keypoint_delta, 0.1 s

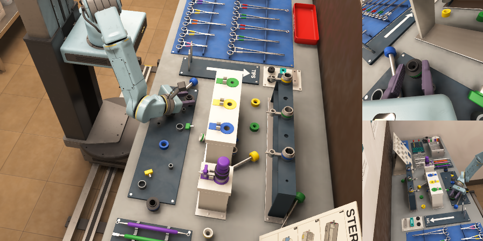R 31 892 812, 80 37 46, 50 0 -87, 36. Base. Camera 917, 0 77 63, 100 0 0

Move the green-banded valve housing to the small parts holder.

R500500500493500512507500488 B500500500
